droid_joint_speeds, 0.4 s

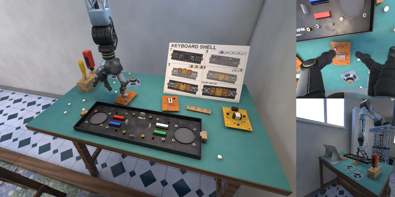R joints -9 69 0 111 -16 0 -67, 579 80 97, 0 0 -100, -3 100 0, 60, tips 0 -43 176, 30 124 157, 0 41 178, -30 124 157. Torso joints 909. Base. Camera 87 -413 523, 69 41 -60, 48 -88 -4

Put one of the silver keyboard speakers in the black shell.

[-0.05, 0.05, 0.12, -0.51, 0.06, 0.46, 0.10, 0.60, 0.000, 0.000, 0.000, 0.000, 0.000, 0.000, 0.000, 0.000, 0.000, 0.000, 0.000, 0.000, 0.000, 0.000, 0.000, 0.000]
